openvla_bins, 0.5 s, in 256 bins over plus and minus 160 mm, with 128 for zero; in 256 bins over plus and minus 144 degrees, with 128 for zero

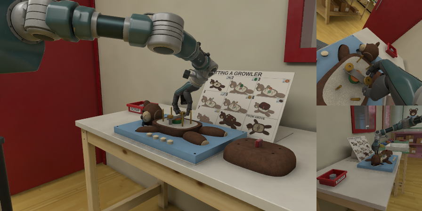R 106 27 1042, 2 98 18, -72 -12 69, 34, tips 15 22 124, 24 71 125, 6 71 125, -10 40 66, -21 39 60. Base. Camera 308, -2 -98 -20

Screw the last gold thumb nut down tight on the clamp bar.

130 127 128 127 73 118 93 128 128 128 128 128 128 128 128 128 128 128 128 128 128 128 128 128 128
